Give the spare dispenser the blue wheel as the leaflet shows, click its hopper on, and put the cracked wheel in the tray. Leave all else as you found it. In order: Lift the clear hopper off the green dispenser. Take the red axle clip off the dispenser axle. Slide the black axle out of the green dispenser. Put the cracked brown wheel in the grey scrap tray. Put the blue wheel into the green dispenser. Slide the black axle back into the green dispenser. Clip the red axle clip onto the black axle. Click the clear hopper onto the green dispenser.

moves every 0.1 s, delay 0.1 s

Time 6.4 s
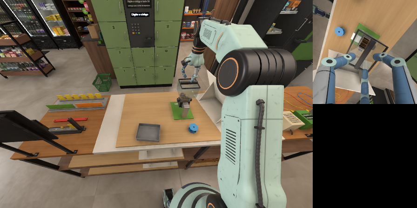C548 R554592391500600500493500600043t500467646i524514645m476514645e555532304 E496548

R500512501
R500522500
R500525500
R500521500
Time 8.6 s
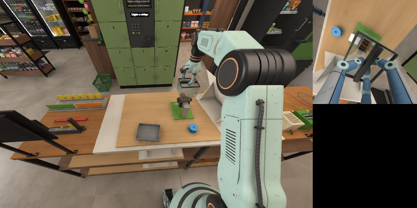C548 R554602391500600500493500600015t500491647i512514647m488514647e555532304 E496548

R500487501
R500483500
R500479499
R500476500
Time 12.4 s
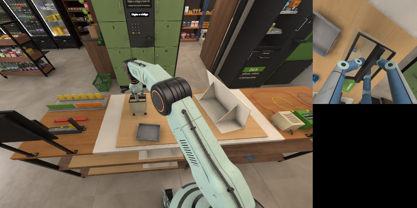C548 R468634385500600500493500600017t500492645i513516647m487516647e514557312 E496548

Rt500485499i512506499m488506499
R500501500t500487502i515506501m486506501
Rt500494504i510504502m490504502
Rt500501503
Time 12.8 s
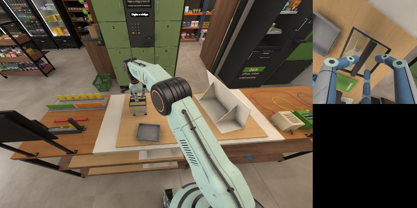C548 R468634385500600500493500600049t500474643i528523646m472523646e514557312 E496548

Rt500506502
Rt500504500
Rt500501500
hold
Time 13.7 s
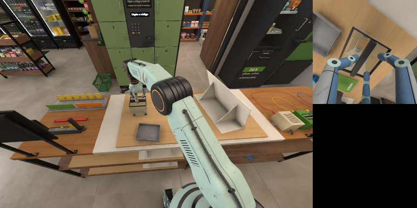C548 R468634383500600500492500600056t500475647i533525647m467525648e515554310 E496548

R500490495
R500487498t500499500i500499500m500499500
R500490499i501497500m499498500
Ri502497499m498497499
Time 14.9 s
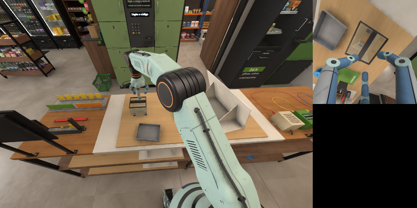C548 R480620382500600506493494600056t500474647i536521647m465521647e523541304 E496548

R563501505510500501500
R562503505509500500500
R562503505509500500500
R562504505509500500500
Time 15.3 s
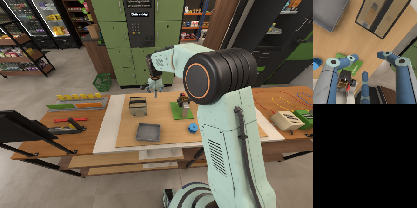C548 R506621385498598520493480598056t500474647i536521647m465521647e537528297 E496548

R562504505510500500500
R561503505510500500500
R561503505509500500500
R561504505509500500500
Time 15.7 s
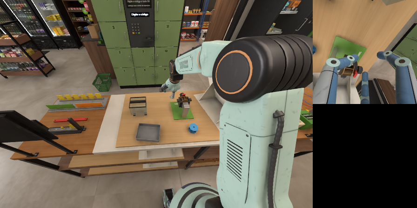C548 R533622388497594533493466594056t500474647i536521647m465521647e548522291 E496548

R559504505509500500500
R546506504507500500500
R530508502505500500500
R515507501
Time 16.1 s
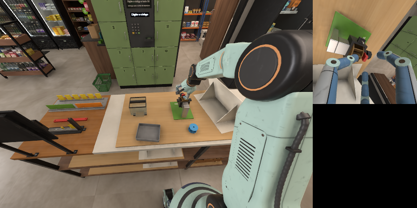C548 R553625390496590543493457590056t500474647i536521647m465521647e555521290 E496548

hold
hold
hold
hold
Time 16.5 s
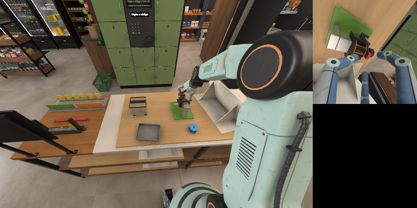C548 R554626390496590544493456590056t500474647i536521647m465521647e556521290 E496548

Rt500507501i494496500m506496500
Rt500509500
Rt500517493
Rt500518491
Rt500517490
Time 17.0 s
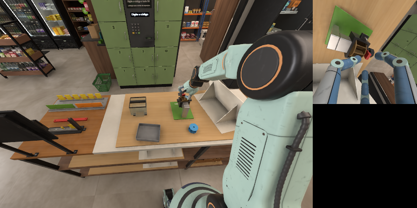C548 R554626390496590544493456590038t500488643i530517647m470517647e555521290 E496548

Rt500515489
Rt500514488
Rt500513489
Rt500510491
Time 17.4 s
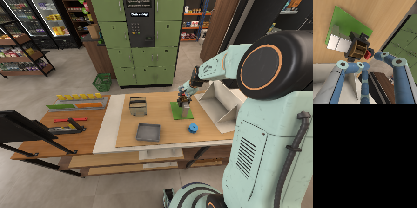C548 R554626390496590544493456590033t500506631i530517647m471517647e555521290 E496548

Rt500510486
Rt500510490
Rt500509490
R500502501t500506492
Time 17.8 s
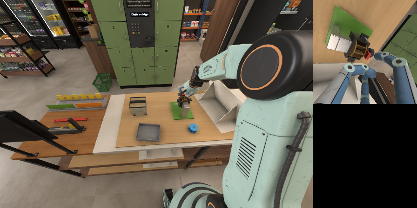C548 R554626390496590544493456590044t500522615i530517647m471517647e555521290 E496548

R499510504500501500500
R499518508t500502496
R499521510t500501496
R499518510
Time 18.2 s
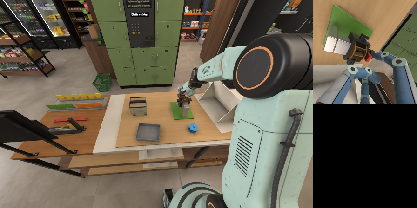C548 R554631392497590544494456590047t500526608i530517647m471517647e555525295 E496548

R500511506t500501497
Rt500501497
Rt500501497
Rt500500497
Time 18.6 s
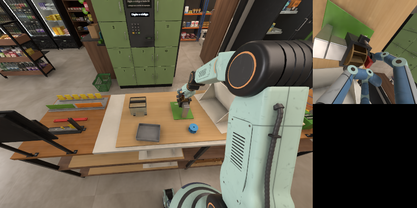C548 R554635395497590544494456590048t500527604i530517647m471517647e555526297 E496548

Rt500500497i494497500m506496500
Ri496498501m504497501
Ri496498501m504497501
Rt500501501i496497501m504498501
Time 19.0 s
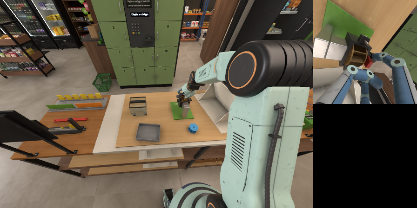C548 R554635395497590544494456590043t500528600i526515647m474515647e555526297 E496548

Rt500501502i496497501m504498501
Ri496497501m504498501
Rt500500501i495497500m505497500
Ri494497500m506497500
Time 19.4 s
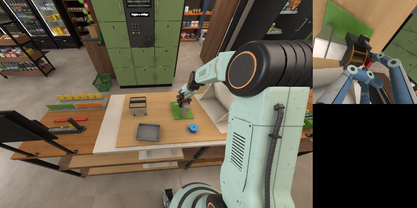C548 R554635395497590544494456590036t500529602i522512649m478512649e555526297 E496548

Ri494497499m507496499
Ri493497499m507496499
Ri493497498m508496497
Ri492497498
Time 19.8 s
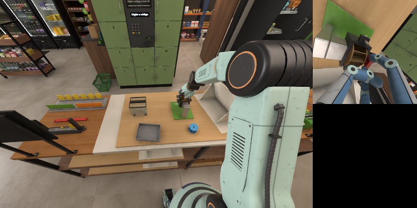C548 R554635395497590544494456590030t500528602i518510649m482510649e555526297 E496548

Ri493498498
R500499500m507498498
R500491500
R500480500
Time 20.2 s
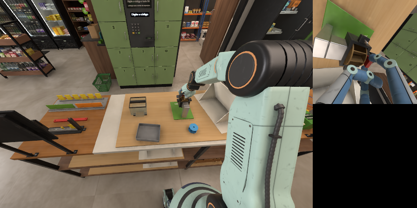C548 R554634394497590544494456590030t500528602i518509649m482509649e555526296 E496548

R500468499499499498500
R498463497498496496500
R487469486495490491500
R475480473492484485500
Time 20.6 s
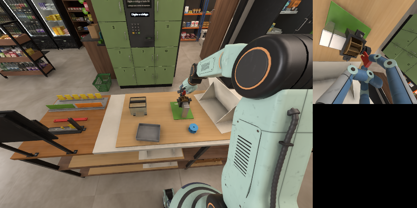C548 R554623394498590543490457590029t500528602i518508649m482508649e555522291 E496548

R466497463491481481500
R462512458490480480500
R461520456490479480500
R461520457490479481500
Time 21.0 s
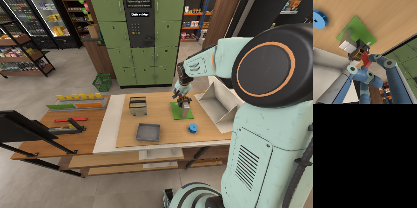C548 R541620379512594533457475587029t500528602i518508649m482508649e548518284 E496548

R458521459489479480500
R454521463489479480500
R450522469489478479500
R448522475489478479500
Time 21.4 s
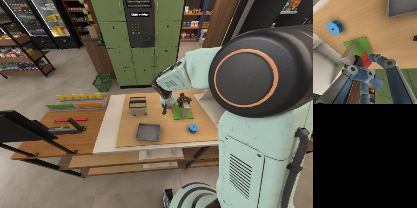C548 R523629361531592526428505570029t500528602i518508649m482508649e537519283 E496548

R446522478489478479500
R445522478489477479500
R443523481489477479500
R443522487490478479500
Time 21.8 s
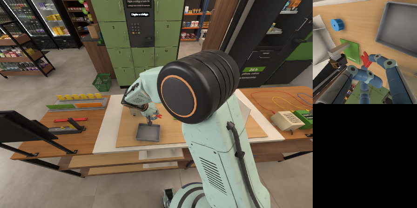C548 R498639349553581527417543535029t500528602i518508649m482508649e511533288 E496548

R441522494490478479500
R441521500490478480500
R442521503490479481500
R443521504491479481500
